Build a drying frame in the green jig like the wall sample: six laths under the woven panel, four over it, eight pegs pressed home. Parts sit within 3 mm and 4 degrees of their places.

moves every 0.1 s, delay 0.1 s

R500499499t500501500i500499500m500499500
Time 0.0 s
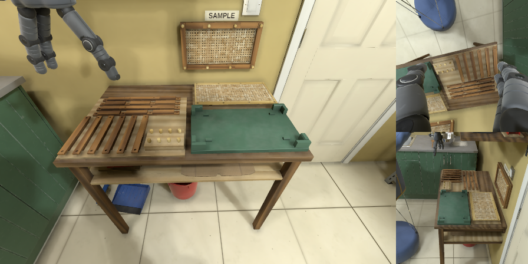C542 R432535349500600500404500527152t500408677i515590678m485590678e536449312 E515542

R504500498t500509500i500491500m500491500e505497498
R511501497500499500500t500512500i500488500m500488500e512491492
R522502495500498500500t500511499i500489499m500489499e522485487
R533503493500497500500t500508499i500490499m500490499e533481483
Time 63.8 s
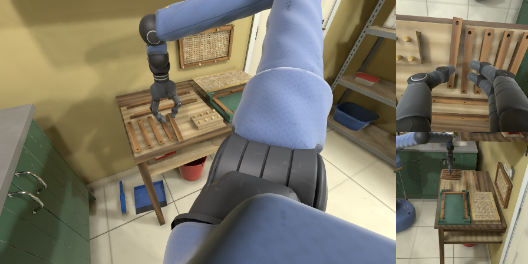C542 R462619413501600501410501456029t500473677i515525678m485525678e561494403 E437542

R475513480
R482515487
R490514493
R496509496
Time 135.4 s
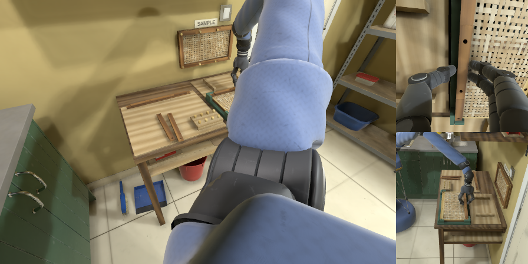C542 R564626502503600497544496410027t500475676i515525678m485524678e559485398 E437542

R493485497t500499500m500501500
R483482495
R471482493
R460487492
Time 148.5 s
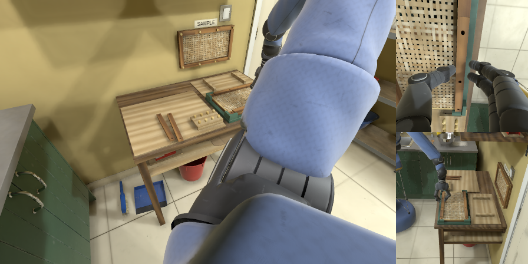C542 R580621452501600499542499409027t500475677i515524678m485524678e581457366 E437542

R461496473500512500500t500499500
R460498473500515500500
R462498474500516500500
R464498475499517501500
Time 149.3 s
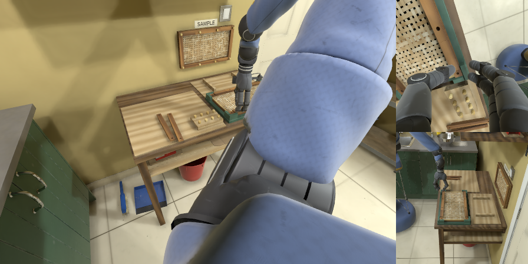C542 R548619432501600500498500400028t500474677i515525678m485525678e584454360 E437542

R471498480500518501500
R472498480500517500500
R472498480500517500500
R473499481499517501500
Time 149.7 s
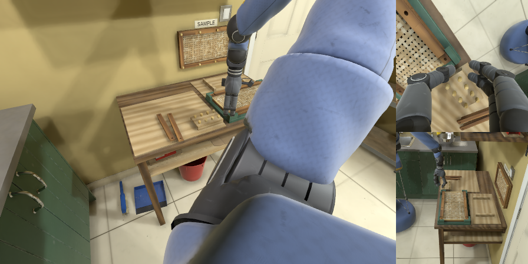C542 R537619425500600500474500403028t500474677i515525678m485525678e584454360 E437542

R473499481500517501500
R472499480500517500500
R472498479500518500500
R471499479500518501500
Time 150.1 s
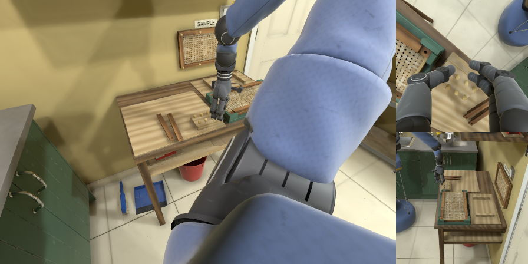C542 R525619417500600500450500413028t500474677i515525678m485525678e585456363 E437542

R471499479500517501500e494507512
R469498478500517500500
R467498477500517500500
R465499476500517501500
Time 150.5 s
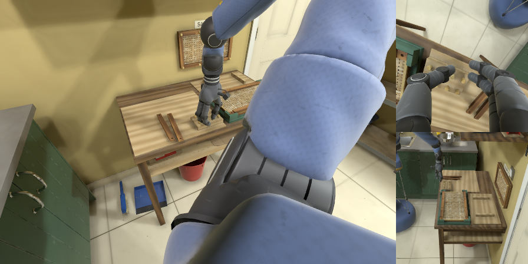C542 R510619407500600501427501432028t500474677i515525678m485525678e581459368 E437542

R463499474500517501500
R461498472500516501500e480508519
R458499470500512500500e474507521
R459500472500507500500e472508522
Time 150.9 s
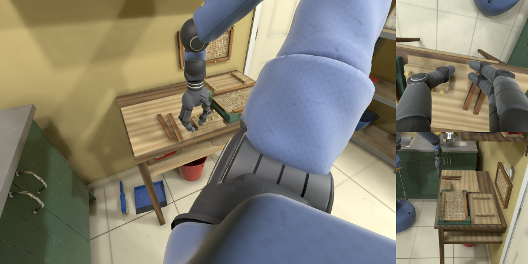C542 R493619396500600501412501452028t500474677i515525678m485525678e572461376 E437542

R462506474499504501500e472511523
R469512478
R479516484
R488515491
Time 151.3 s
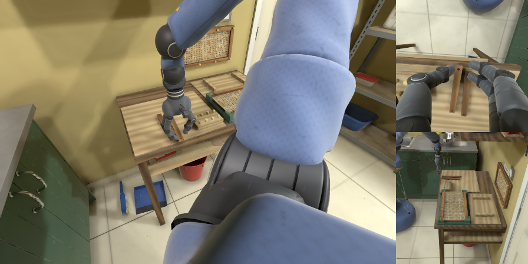C542 R478623386500600501410501456029t500474677i515525678m485525678e559465386 E437542

R495511495500500501500
R499506497
hold
R500499499
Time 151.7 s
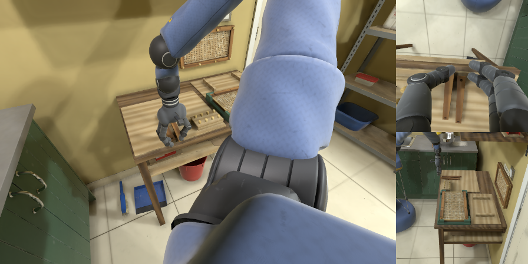C542 R476628385500600501410500457029t500474677i515525678m485525678e557468389 E437542

hold
hold
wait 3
R501498498
hold
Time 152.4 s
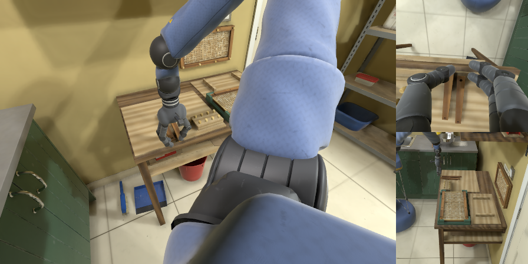C542 R476628385500600501410500456029t500474677i515525678m485525678e557468389 E437542

hold
hold
R500505498
R501511498
R500513501
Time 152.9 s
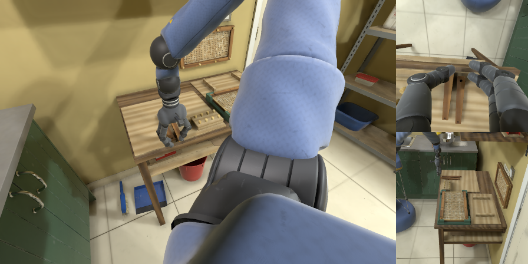C542 R476629385500600501410500456029t500474677i515525678m485525678e557469390 E437542

R498511504
R495505509e494506506
R492500515
R490498519
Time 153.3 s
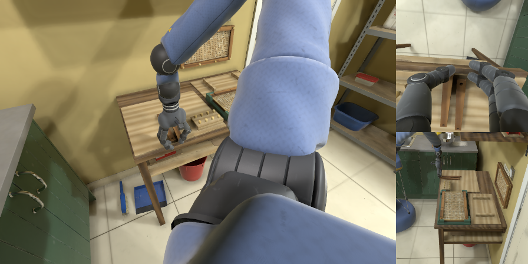C542 R475634387500600501410500456028t500474677i515525678m485525678e554473393 E437542

R490499520
R489499521
R489498521
R489498521
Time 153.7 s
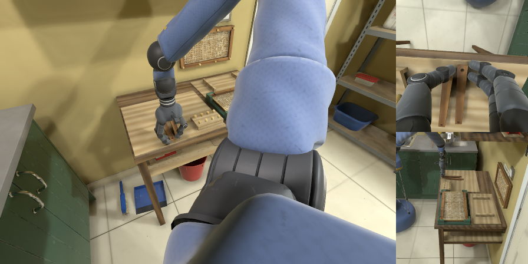C542 R470634397500600500410500456029t500474677i515525678m485525678e551474395 E437542

R490498521e490503504
R489498521
R489498520
R492500516
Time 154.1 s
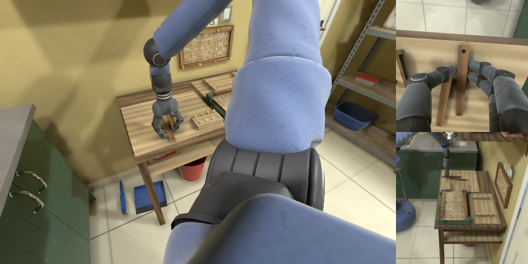C542 R465634407500600500410500456028t500474677i515525678m485525678e547475396 E437542

R495501511
R498501505
hold
hold
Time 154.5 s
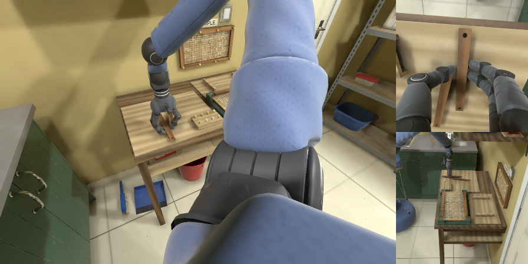C542 R463635411500600500410500456028t500474677i515525678m485525678e545476397 E437542

Rt500504500i500496500m500496500
Rt500505500i500495500m500495500
R500498499t500505500i500495500m500495500
Rt500502500i500495500m500495500
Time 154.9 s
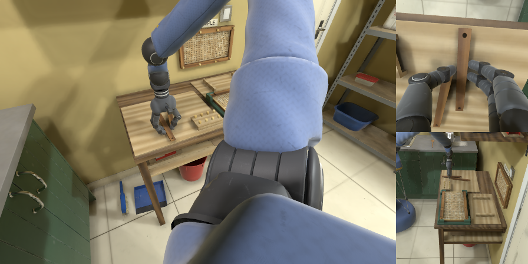C542 R463635411500600501410500456022t500477677i515522678m485522678e545476397 E437542

Rt500503499i500498499m500497499
Rt500509496i500494497m500494497
Rt500515494i500490496m500490496
hold
Rt500514495i500489496m500489496
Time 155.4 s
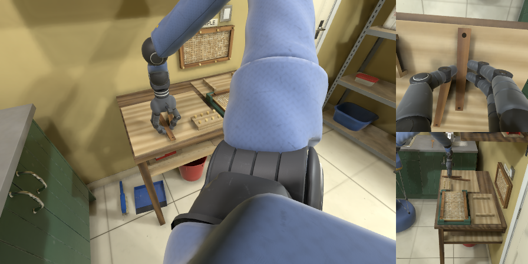C542 R463634412500600501410500456019t500479676i515520678m485520678e545476397 E437542

hold
hold
R500492499
R501485499
R504475500
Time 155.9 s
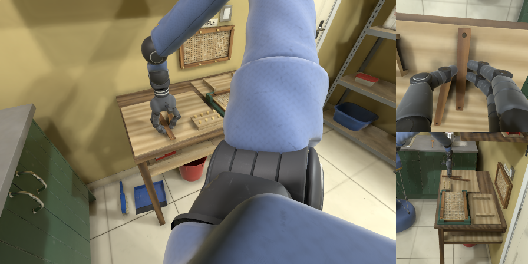C542 R463632411499600501410500456019t500479676i515520678m485520678e547474396 E437542

R509469502
R519470508e519485484
R529477514
R538485520
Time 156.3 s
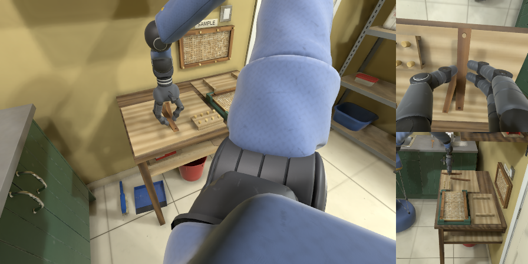C542 R469621414499600501410500456019t500479676i515520678m485520678e553469391 E437542

R544493523500500499500
R546497524e525498488
R546498524e522497488
R547497523e521497488
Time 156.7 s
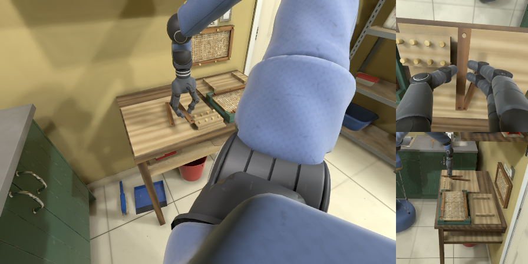C542 R490619426499600501410500456019t500479676i515520678m485520678e569466382 E437542

R547498524e519498489
R548499524e516499490
R548498524e514499491
R547498524e512499493
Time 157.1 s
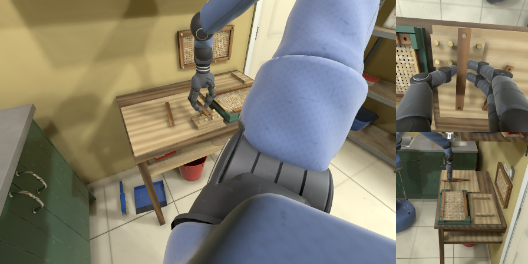C542 R511619437499600500410500456019t500479676i515520678m485520678e577464376 E437542

R547498524e510500495
R548498524e509502496
R547498524e508503497
R548498524e507504499
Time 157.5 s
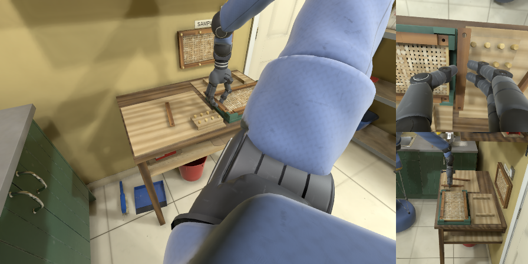C542 R532619447499600500410500456019t500479676i515520678m485520678e582464372 E437542

R547498524e506505501
R547498524e505506503
R548498524e504508505
R548498524e503509506
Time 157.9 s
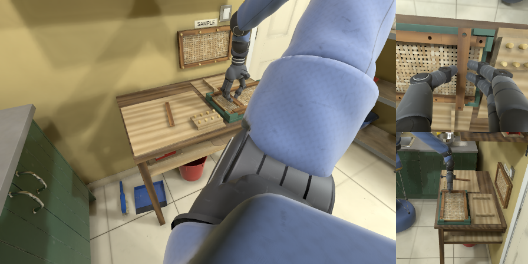C542 R553619458499600500410500456019t500479676i515520678m485520678e585465372 E437542

R547498524
R547498524
R547499524
R548499524
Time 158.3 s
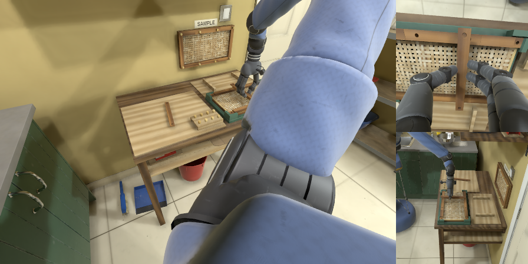C542 R573619469499600500410500456019t500479676i515520678m485520678e586468374 E437542

R548498524
R547498523
R546498523
R547498524
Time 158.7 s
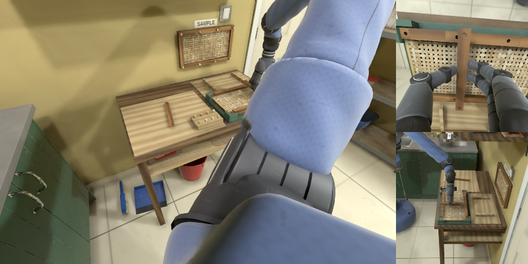C542 R591619479499600500410500456019t500479676i515520678m485520678e587473376 E437542

R547499524
R545500523
R541502521
R532505516
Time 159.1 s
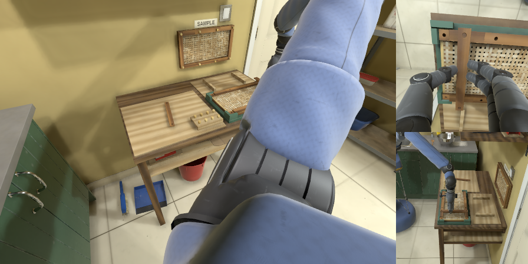C542 R614619490499600500410499456019t500479676i515520678m485520678e588484384 E437542

R521508510
R511507505
R505503501
R501500499
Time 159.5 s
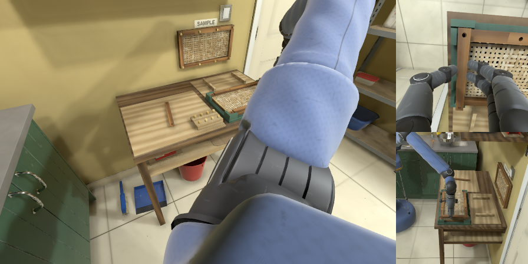C542 R620623493500600501410500456019t500479676i515520678m485520678e589489387 E437542

R500499499
hold
hold
hold
hold
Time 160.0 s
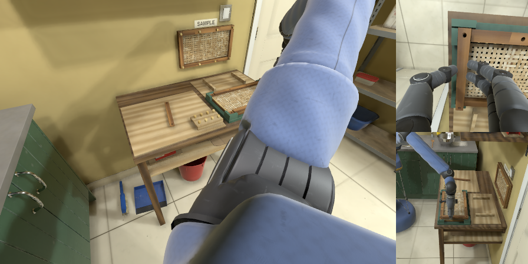C542 R620623493500600501410501456019t500479676i515520678m485520678e589489387 E437542

hold
hold
R499498499
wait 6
R500501498
R500504497501500501500
R500506497
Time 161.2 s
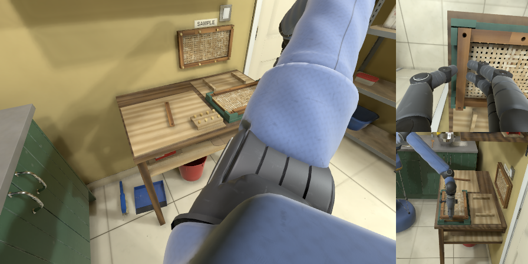C542 R620624493500600501410500456019t500479676i515520678m485520678e590490387 E437542

R500506498
R500505499
R500503499
R500501499
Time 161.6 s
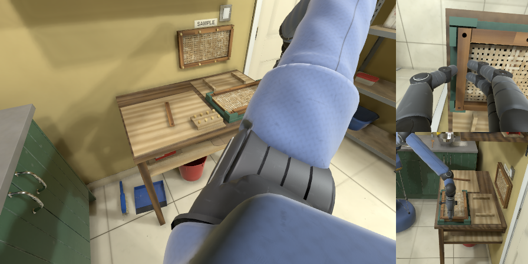C542 R620627493499600502410500456019t500479676i515520678m485520678e590491387 E437542

hold
hold
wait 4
R500498499t500507498i500495498m500494498
R500497499t500499500i500499500m500499500
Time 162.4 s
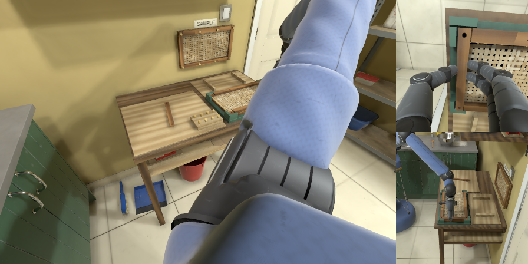C542 R620627493499600502410500456019t500479676i515520678m485520678e590491387 E437542

Rt500499500i500501500m500502500
Rt500498500i500503500m500503500
Rt500498500m500503500
hold
R500497499i500501500
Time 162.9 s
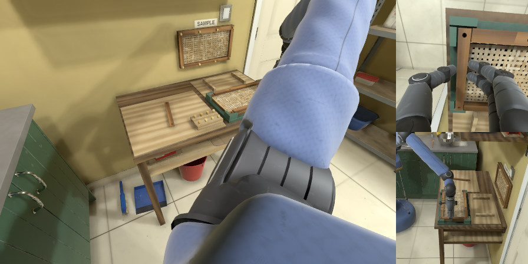C542 R620627493499600502410500456026t500475677i515523678m485524678e590491387 E437542

R499493498t500499500i500501500m500501500
R496487497i500501500m500501500
R486483494t500499500i500501500
R476482490
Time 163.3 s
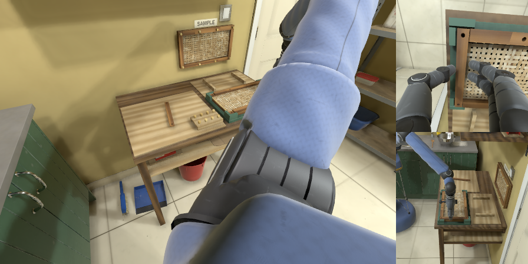C542 R617623492499600502410500456028t500474677i515524678m485524678e590487385 E437542

R466485486500501500500
R457490483500501500500i500501500e492486496
R454495482500501500500e491488498
R452498482
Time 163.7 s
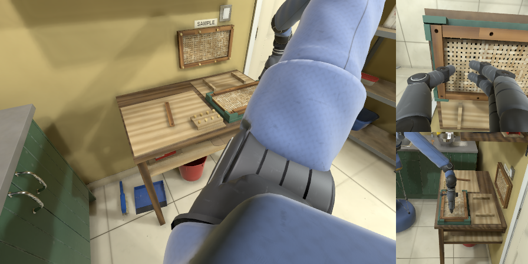C542 R600619486500600503409501458028t500474677i515525678m485525678e587478381 E437542

R451499481499502501500
R451499481499502501500
R451498481500502501500
R450498481500502501500
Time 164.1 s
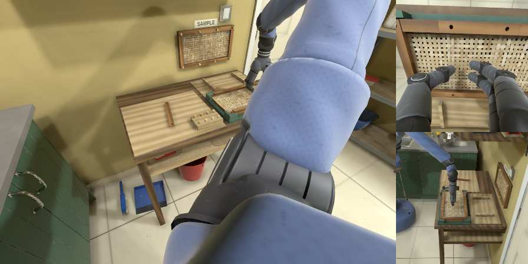C542 R579619479500600502408501460028t500474677i515525678m485525678e586473377 E437542

R450498481499502500500
R451498481499503500500
R451498481499503501500
R452498481499503501500
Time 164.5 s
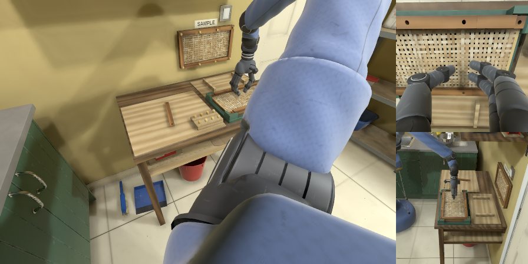C542 R557619471500600502407501464028t500474677i515525678m485525678e584471377 E437542

R451498481e491503508
R451499481500502501500e490503509
R451498481500503501500
R451498481500503501500
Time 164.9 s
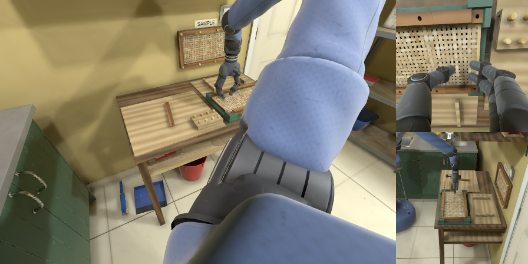C542 R535619464500600502405501468028t500474677i515525678m485525678e580470379 E437542

R452498481499503500500
R452499481499503500500
R451499480499502501500
R451498481500502501500e485509514
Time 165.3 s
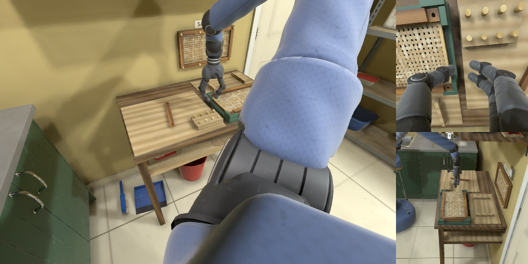C542 R517619457500600501404501471029t500474677i515525678m485525678e577471382 E437542

R451498481500502501500e482508514
R451498480500502501500
R452498480
R452499481499501501500
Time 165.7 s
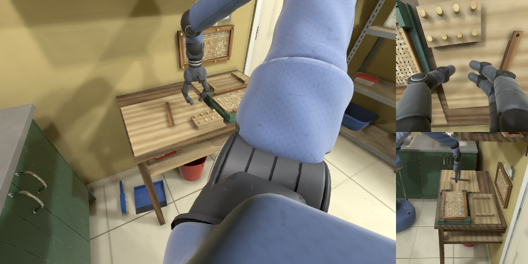C542 R495619449500600502403500474029t500474677i515525678m485525678e570473387 E437542

R451499481499501500500e473508517
R452500482e470506515
R457505483e472509515
R464511485e475512515
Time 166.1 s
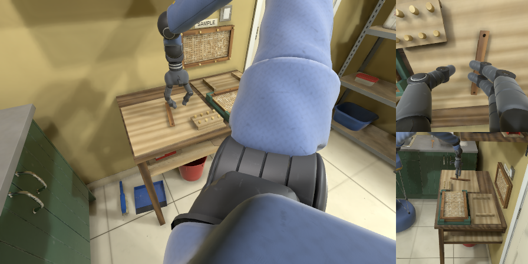C542 R474620442501600501403501475029t500474677i515525678m485525678e558475393 E437542

R475514490e482513513
R485515494e489514511
R494511496e496511508
R498505498e499508506
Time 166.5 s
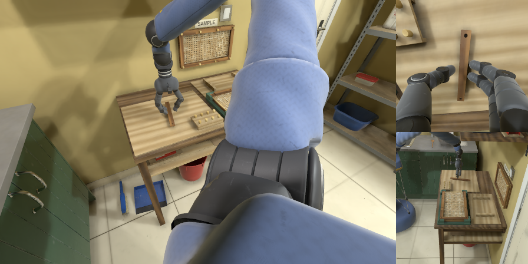C542 R464627438501600500403501475029t500474677i515525678m485525678e549480399 E437542

R500501499e501506504
Re501504502
hold
hold
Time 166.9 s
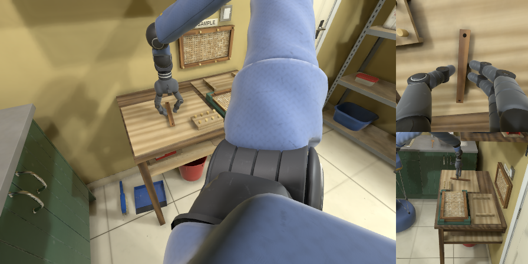C542 R464628438500600501403500475029t500474677i515525678m485525678e549480399 E437542

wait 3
R500498498
R501498498
R501498498
hold
hold
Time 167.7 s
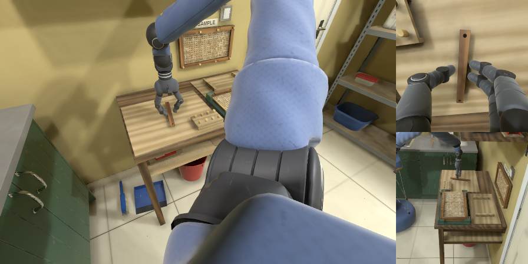C542 R464627438500600501403500475029t500474677i515525678m485525678e549480399 E437542

R500505499
R500512499
R500514499
R500512499
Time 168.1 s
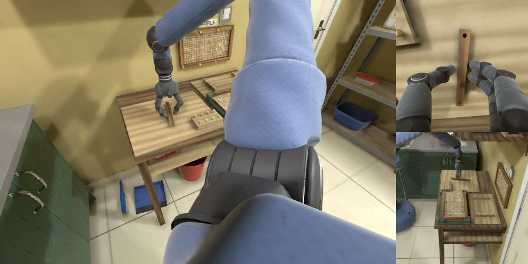C542 R464632438500600500403500475029t500474677i515525678m485525678e548483401 E437542

R500506498
hold
hold
R501498499
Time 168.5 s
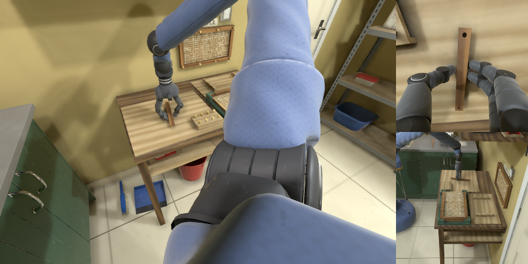C542 R464634438500600501403500475029t500474677i515525678m485525678e548484402 E437542

Rt500504500i500496500m500496500
Rt500505500m500495500
Rt500505500i500496500m500495500
Rt500505500i500496500m500499500
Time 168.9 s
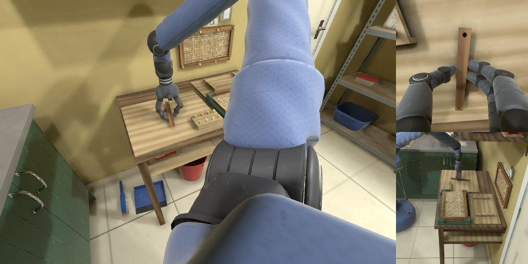C542 R464634438500600500403500475022t500477677i515522678m485522678e548484402 E437542

Rt500501500i500499500m500499500
Rt500506498i500496499m500495498
Rt500511495i500492497m500490496
Rt500515494i500489496m500487496
Rm500488496
Ri500489496
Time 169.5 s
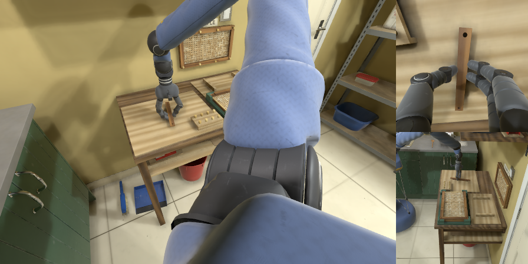C542 R464634438500600500403500475019t500479676i515521678m485521678e548484402 E437542

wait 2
R500493499
R501487499
R503477499
R507470500500499500500e508486490
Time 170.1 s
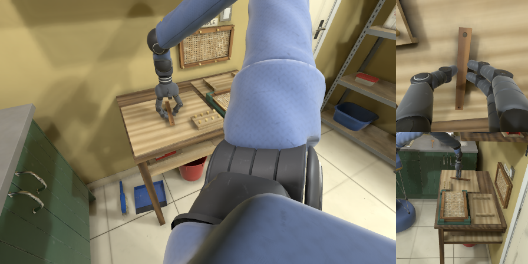C542 R464632438500600500403500475019t500479676i515521678m485520678e548483401 E437542

R515470502500498500500e514485488
R525475504500497500500e520488487
R535483506500497500500e526493488
R542490508500496500500e527495488
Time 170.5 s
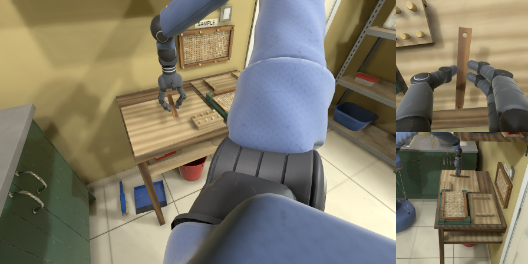C542 R471620439499600501404500472019t500479676i515521678m485520678e556476395 E437542

R546495509500496499500
R548498509500496499500
R548498509500495499500
R548498509500495499500
